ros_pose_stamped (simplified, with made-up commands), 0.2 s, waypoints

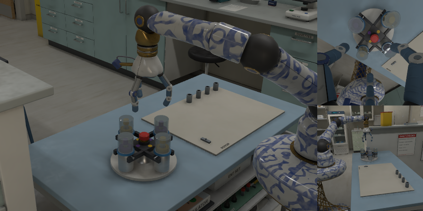R 474 332 237, 0 -1 -100, 16 -99 1, 97, tips 0 -57 147, 49 28 147, -49 28 147. Base. Camera -310 1124 764, 61 -66 -44, -72 -69 3
pose: {position: {x: 0.4738, y: 0.3322, z: 0.2368}, orientation: {x: 0.997, y: 0.078, z: -0.002, w: 0.006}}
gripper: {position: 0.0972}
thumb: {thumb_x: 0.0000, thumb_y: -0.0573, thumb_z: 0.1467}
index: {index_x: 0.0487, index_y: 0.0280, index_z: 0.1469}
middle: {middle_x: -0.0487, middle_y: 0.0282, middle_z: 0.1469}
base: {forward: 0.0000, left: 0.0000, turn_left: 0.000}

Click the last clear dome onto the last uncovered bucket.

pose: {position: {x: 0.4984, y: 0.3352, z: 0.2605}, orientation: {x: 0.997, y: 0.078, z: 0.000, w: 0.002}}
gripper: {position: 0.1289}
thumb: {thumb_x: 0.0000, thumb_y: -0.0753, thumb_z: 0.1467}
index: {index_x: 0.0647, index_y: 0.0371, index_z: 0.1469}
middle: {middle_x: -0.0647, middle_y: 0.0372, middle_z: 0.1469}
base: {forward: 0.0000, left: -0.0001, turn_left: 0.000}
